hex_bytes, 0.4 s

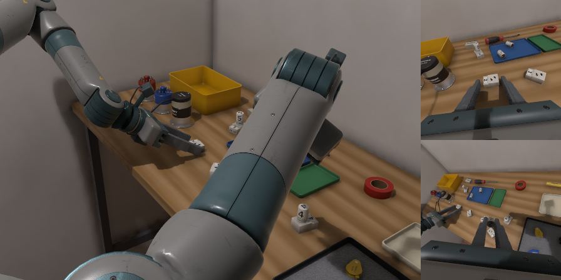R 138 393 666, 9 75 66, 70 42 -58, 20. L -48 572 1003, 73 57 38, 46 0 -89, 60. Camera 1392, 0 49 87, 100 -1 0

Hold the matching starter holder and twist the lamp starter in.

800800800800800800FEF80080A801800800800D8E
